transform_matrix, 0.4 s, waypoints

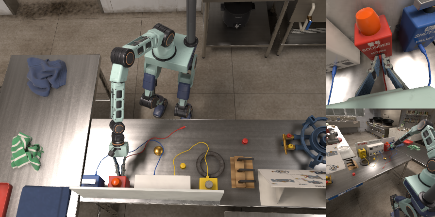R 792 5 68, 66 19 -73, 28 -96 1, 9. Base. Camera 1092 478 1758, -39 -20 -90, -32 94 -7
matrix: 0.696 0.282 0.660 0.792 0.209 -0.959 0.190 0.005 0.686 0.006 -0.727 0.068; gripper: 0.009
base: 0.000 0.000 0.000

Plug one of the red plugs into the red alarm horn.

matrix: 0.700 0.291 0.653 0.790 0.212 -0.957 0.199 0.005 0.682 -0.001 -0.731 0.069; gripper: 0.024
